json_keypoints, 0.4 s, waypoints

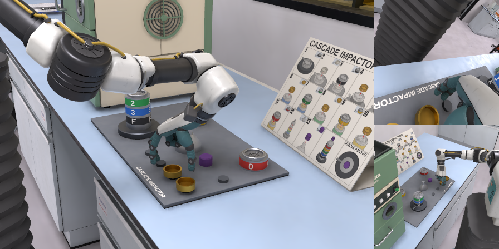R 281 -501 52, 0 0 -100, -14 99 0, 81, tips 15 -1 124, 24 95 125, 6 95 125, -10 40 66, -21 39 60. Base. Camera -551 -1095 581, 77 51 -39, 56 -83 0
{"arm": {"points": [280.8, -501.1, 171.8, 287.9, -551.6, 51.9, 274.1, -451.1, 51.6], "thumb": [15.1, -1.4, 124.2], "index": [23.9, 95.1, 125.5], "middle": [6.1, 95.1, 125.3], "ring": [-9.7, 40.2, 66.1], "little": [-21.4, 39.3, 59.6]}, "base": [0.0, 0.0, 0.000]}

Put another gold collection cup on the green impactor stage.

{"arm": {"points": [282.4, -500.4, 155.7, 288.0, -541.2, 35.8, 276.9, -459.7, 35.7], "thumb": [15.1, 8.2, 124.3], "index": [23.9, 87.8, 125.6], "middle": [6.6, 86.8, 125.4], "ring": [-10.7, 40.2, 66.1], "little": [-21.1, 38.9, 59.3]}, "base": [0.1, 0.0, 0.000]}
